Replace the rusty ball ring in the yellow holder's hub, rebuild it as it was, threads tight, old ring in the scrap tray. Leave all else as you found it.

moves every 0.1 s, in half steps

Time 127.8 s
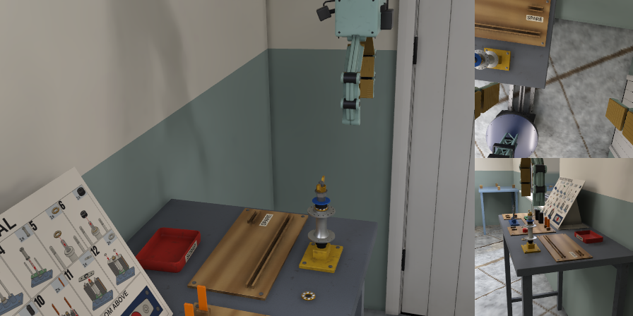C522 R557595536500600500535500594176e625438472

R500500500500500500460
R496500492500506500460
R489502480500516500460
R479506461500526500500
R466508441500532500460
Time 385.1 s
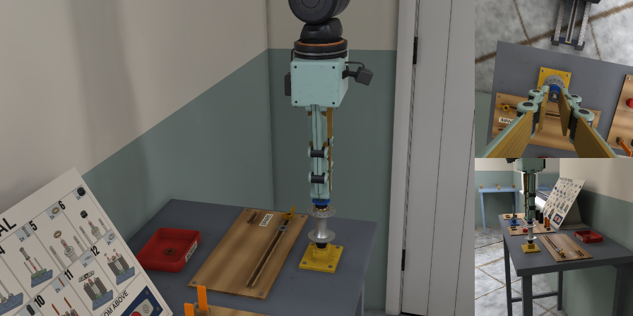C522 R531615491500600500470500405025e603444454

hold
R500500500500498500500
R500500500500472500500
R500500500500440500500
R500500500500420500500
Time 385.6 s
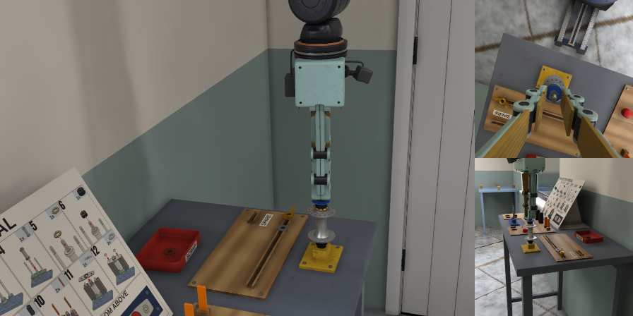C522 R531615491500600500491500400027e603444454

R500500500500416500500
R500500500500416500500
R500500500500416500500
R500500500500416500500
R500500500500416500500
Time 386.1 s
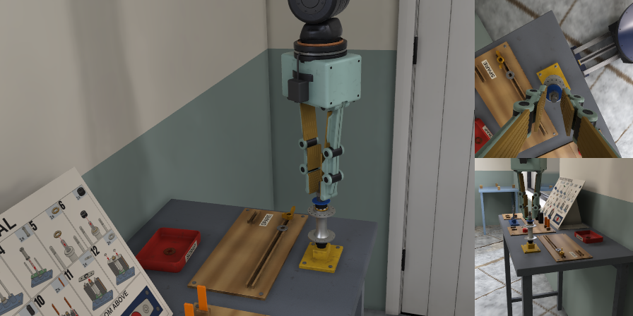C522 R531615491500600500563500422027e603444454

R500500500500416500500
R500500500500416500500
R500500500500418500500
R500500500500418500500
R500500500500416500500
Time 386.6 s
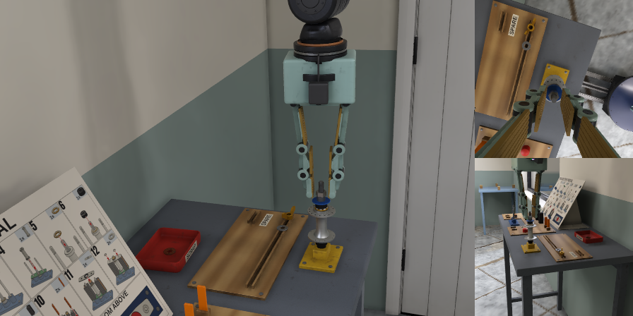C522 R531615491500600500599500488027e603444454

R500500500500416500500
R500500500500416500500
R500500500500416500500
R500500500500416500500
R500500500500416500500
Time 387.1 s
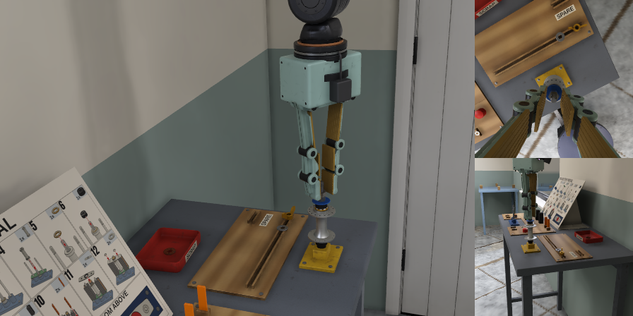C522 R531615491500600500584500555027e603444454

R500500500500416500500
R500500500500416500500
R500500500500416500500
R500500500500416500500
R500500500500418500500
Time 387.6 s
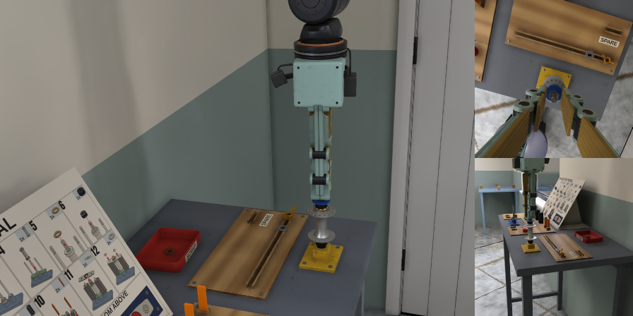C522 R531615491500600500513500599027e603444454

R500500500500416500500
R500500500500416500500
R500500500500416500500
R500500500500416500500
R500500500500416500500
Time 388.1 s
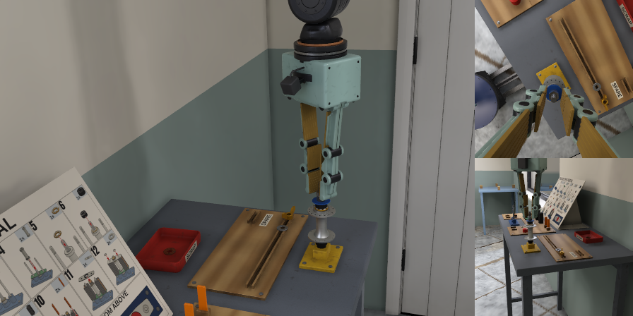C522 R531615491500600500447500585027e603444454

R500500500500416500500
R500500500500418500500
R500500500500416500500
R500500500500416500500
R500500500500416500500
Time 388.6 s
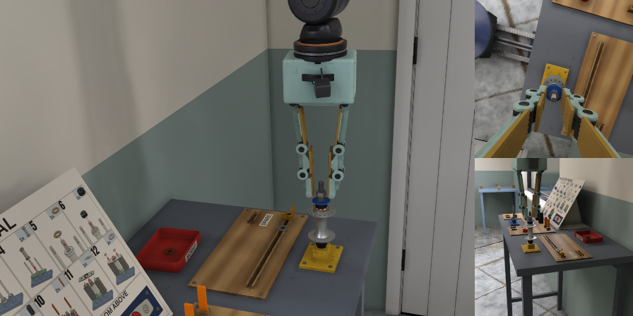C522 R531615491500600500401500516027e603444454

R500500500500422500500
R500500500500452500500
R500500500500482500500
hold
R500500500500500500481
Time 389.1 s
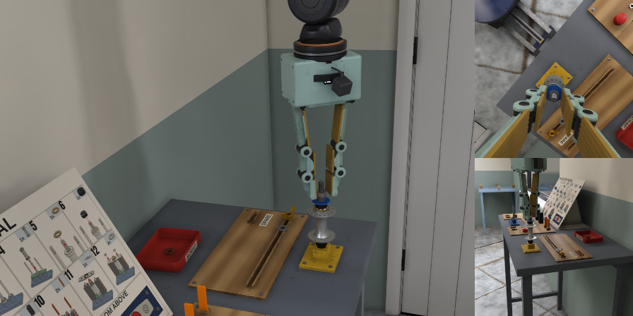C522 R531615491500600500402500478027e603444454

hold
hold
hold
R500500500500506500500
R500500500500536500500
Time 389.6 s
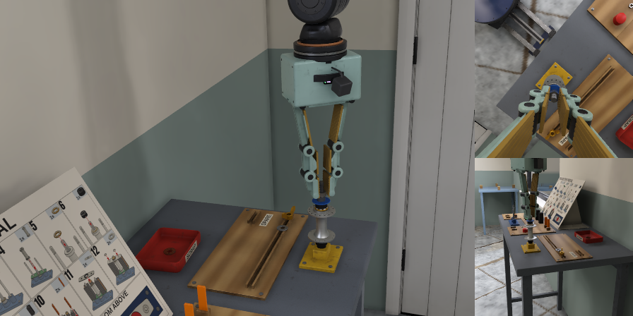C522 R531615491500600500402500479016e603444454

R500500500500566500500
R500500500500580500500
R500500500500582500500
R500500500500584500500
R500500500500584500500
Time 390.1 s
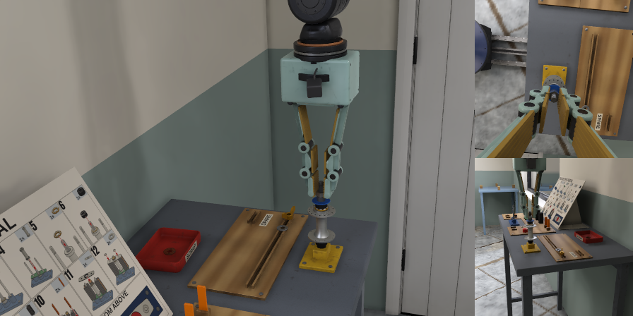C522 R531615491500600500412500547016e603444454

R500500500500582500500
R500500500500582500500
R500500500500584500500
R500500500500584500500
R500500500500582500500
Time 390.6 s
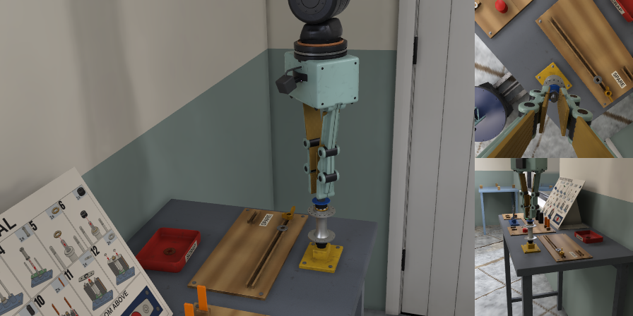C522 R531615491500600500469500595016e603444454

R500500500500582500500
R500500500500584500500
R500500500500584500500
R500500500500584500500
R500500500500582500500
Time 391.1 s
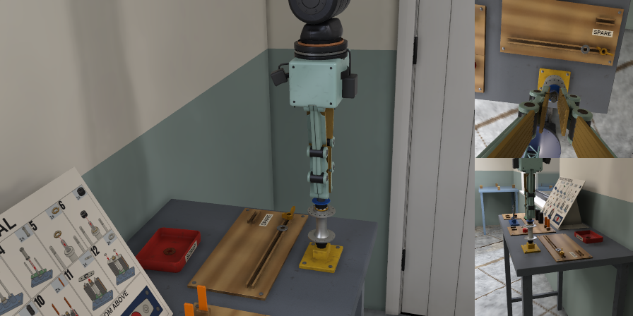C522 R531615491500600500544500590016e603444454

R500500500500582500500
R500500500500582500500
R500500500500584500500
R500500500500584500500
R500500500500582500500
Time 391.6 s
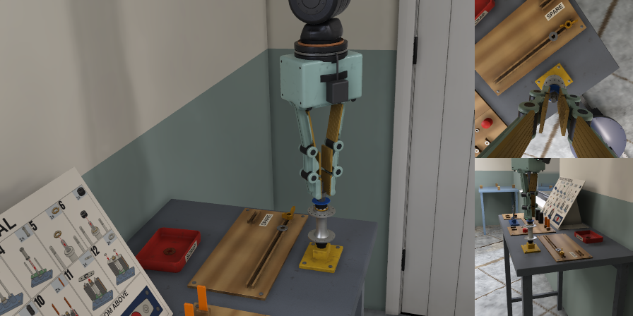C522 R531615491500600500594500535016e603444454

R500500500500582500500
R500500500500584500500
R500500500500584500500
R500500500500582500500
R500500500500582500500
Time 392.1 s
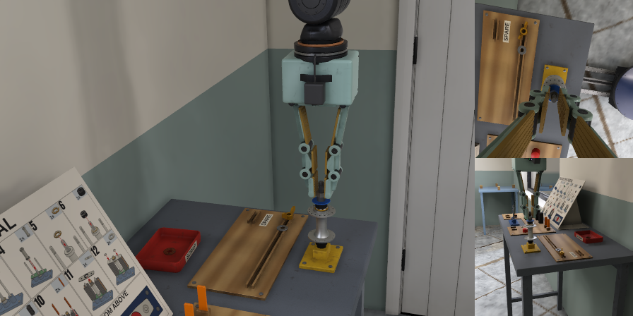C522 R531615491500600500592500461016e603444454

R500500500500584500500
R500500500500568500500
R500500500500536500500
hold
hold
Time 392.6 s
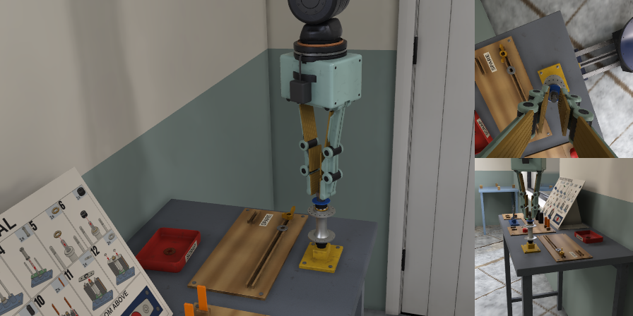C522 R531615491500600500566500425018e603444454

R500500500500502500510
hold
hold
hold
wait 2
R500486500
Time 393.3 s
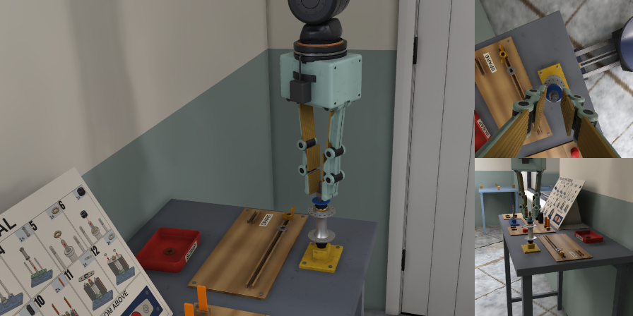C522 R531615491500600500565500424028e603444454

R500470500500498500507
R498450504500494500500
R491444514500488500500
R473460541500484500500
R456488566500480500500
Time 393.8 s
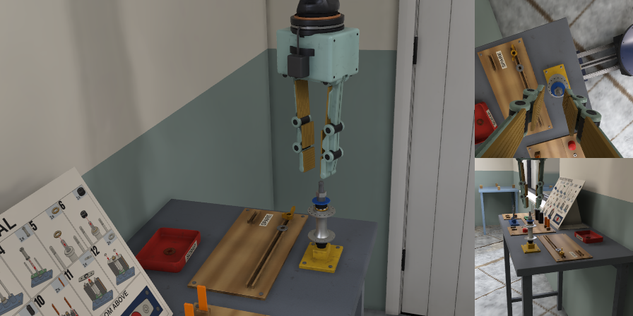C522 R529603495499600501571501429035e607441453

R449526578498478498500
R451548576500478500500
R456570566502480502500
R466584553502480502500
R473594541502478502500
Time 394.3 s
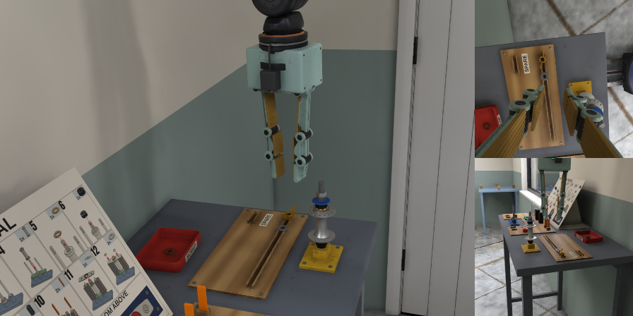C522 R517616512501600499583498444035e594457466

R481598531502478504500
R489590518504478504500
R494576510504480504500
R496556502502482504500
R498536500502484502500
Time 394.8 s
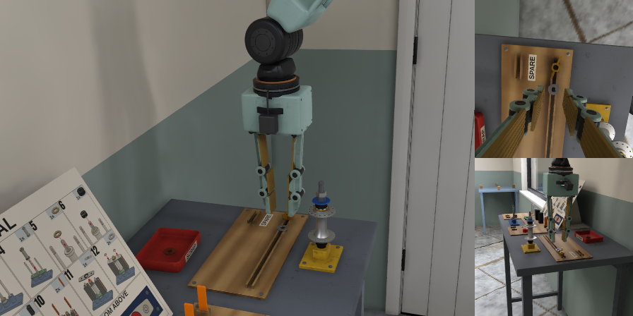C522 R514637517501600499592499461035e586470473

R500516500
R500504500
hold
hold
R500510500
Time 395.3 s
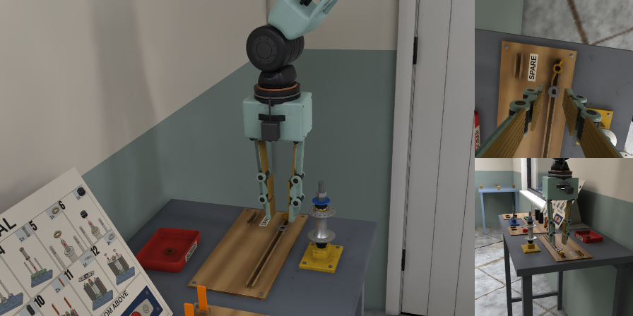C522 R514639517500600500594500465035e585471474

R500522500
R500532500
R502532500
R500524500
R500514500
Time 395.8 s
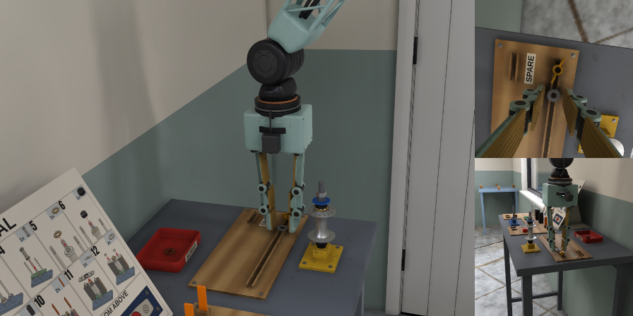C522 R514646517501600500594499465035e582475475

hold
hold
hold
R500500500500500500481
hold
hold
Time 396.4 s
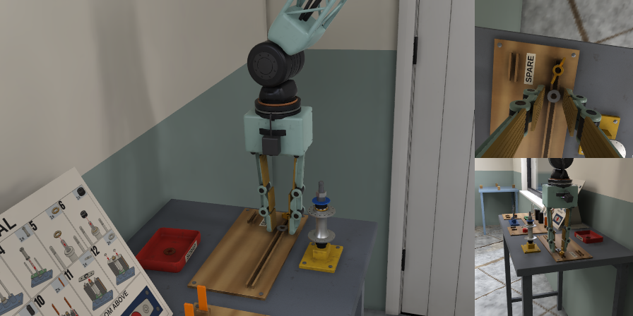C522 R514647517500600500594500465030e582475475

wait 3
R500500500500500500492
hold
hold
R500484500
R500464500500498500500
R502430496500488500500
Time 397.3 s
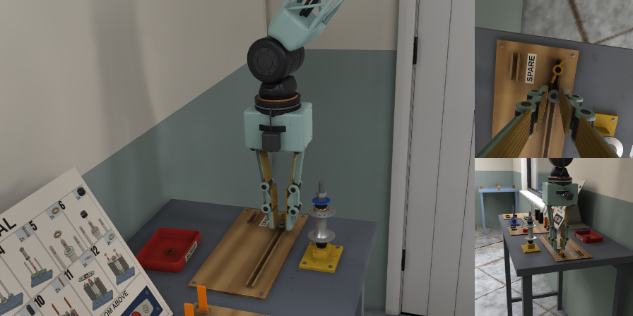C522 R514643517500600500594500465023e584473474

R504408492500478500500
R509394484500468500500
R515392477498464498500
R523398465498462496500
R532404453498462496500
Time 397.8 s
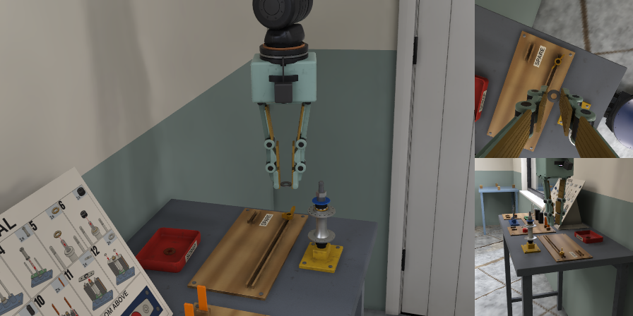C522 R517617512499600501600501492023e595456465

R542420436498460498500
R547434428498460498500
R549464424498462496500
R545492430498462496500
R530514453498466496500
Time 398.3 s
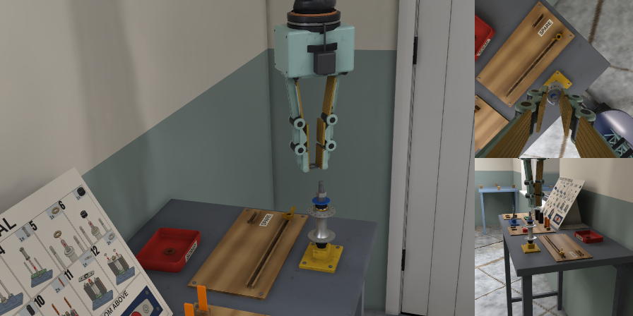C522 R529603495499600502596501528023e608440452

R517520475496472496500
R506516492496484496500
R502508498498494498500
hold
hold
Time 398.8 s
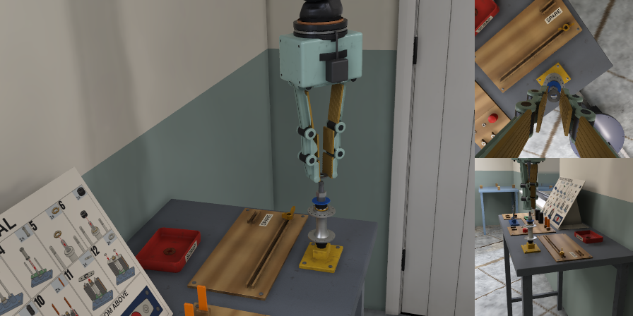C522 R531606491500600500591500541023e607440452

R498506500
R498510500
R498514500
R500516500
R500522500
